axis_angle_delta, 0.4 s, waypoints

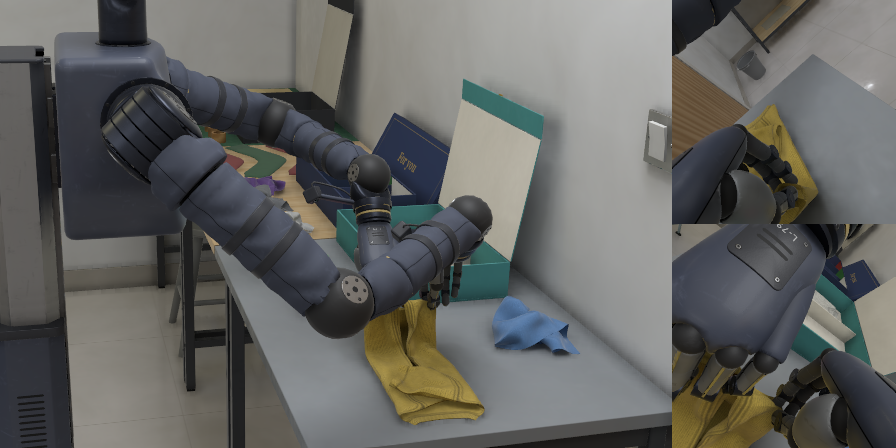R 544 -37 893, 0 8 -100, 6 99 8, 0, tips 15 45 122, 21 58 126, 4 55 124, -12 52 122, -28 54 110. L 435 -32 895, 0 4 -100, 7 100 4, 0, tips 16 -44 122, 21 -57 125, 4 -56 125, -13 -52 122, -28 -54 109. Base. Camera -38 -1567 1556, 25 92 -31, 97 -25 2

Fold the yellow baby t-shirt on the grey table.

right position: 0.0 -0.3 0.3; rotation: -0.69 0.63 0.36 0.1; thumb: 0.2 1.4 -0.6; index: -0.1 -1.3 -0.4; middle: 0.1 -0.5 -0.2; ring: 0.0 -0.1 0.0; little: 0.0 0.0 0.0
left position: 0.0 -0.2 0.2; rotation: -0.79 0.50 0.35 0.1; thumb: 0.1 -1.4 -0.6; index: -0.1 1.2 -0.5; middle: 0.0 0.4 -0.2; ring: 0.0 -0.1 0.0; little: 0.0 -0.1 0.0
base: 0.0 0.0 0.0
